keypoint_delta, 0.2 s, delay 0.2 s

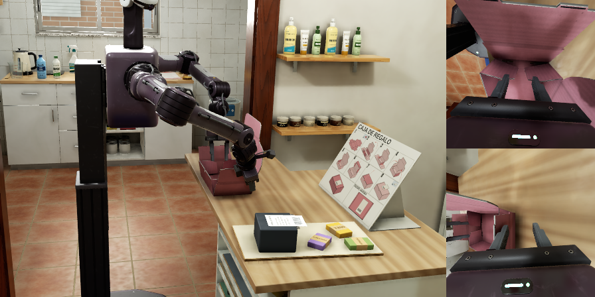R 119 622 1683, 16 77 62, 29 56 -78, 50. L 7 628 1972, 5 97 -23, 97 1 23, 48. Base. Camera 1583, 1 29 96, 100 -4 0

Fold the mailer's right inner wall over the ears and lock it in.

R482490541512492506519497500 L501507501491500499505500502 B500500500
